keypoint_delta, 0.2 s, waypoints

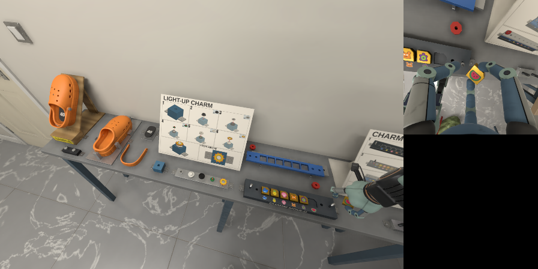R 526 621 222, 19 96 22, 85 -5 -53, 38, tips 0 -31 146, 22 12 148, -22 12 148. Base. Camera 730, 0 76 65, 100 0 0

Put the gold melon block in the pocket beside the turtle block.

R486505518451500467433514502t500500500i489499497m510498497 B500500500
